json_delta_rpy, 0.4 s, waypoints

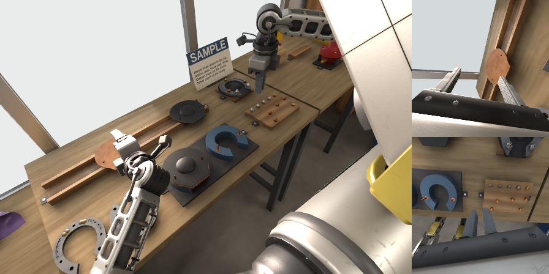R 490 -226 167, 0 0 -100, 41 -91 0, 14. L 549 233 131, 94 8 -32, -32 -3 -95, 85. Base. Camera 62 246 582, 60 -35 -72, -56 -83 -6

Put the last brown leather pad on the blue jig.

{"right": {"position": {"x": -0.1, "y": 0.1, "z": 0.1}}, "left": {"position": {"x": 27.7, "y": 15.3, "z": -59.5}, "rotation": {"roll": -0.2, "pitch": 1.1, "yaw": 0.0}}}
